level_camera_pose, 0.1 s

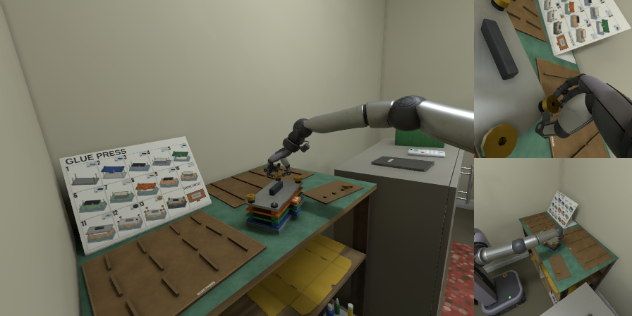R 128 275 763, 0 100 0, -98 0 19, 18, tips 14 18 90, 14 61 91, 5 37 62, -8 34 56. Base. Camera 366, -2 24 97, 100 10 0
R532569441500600500402500519018t500500500i500500500m500500500r500500500 B500500500

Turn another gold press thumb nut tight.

R534569444500600500402500519018i500501500m500500499
